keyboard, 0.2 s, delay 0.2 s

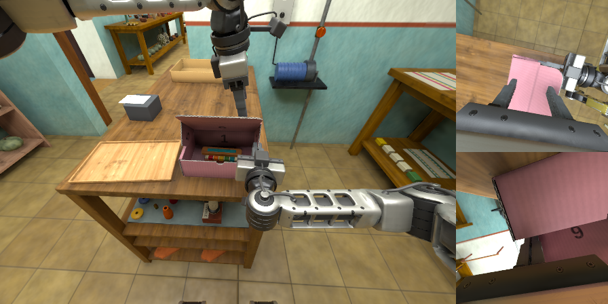R 84 326 368, 9 12 99, -99 -5 10, 2. L 34 193 378, 21 97 13, -5 14 -99, 61. Base. Head 0 43. Camera 426, 0 68 73, 100 0 0

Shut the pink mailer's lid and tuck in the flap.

R> w1 x2 L> f20 s3
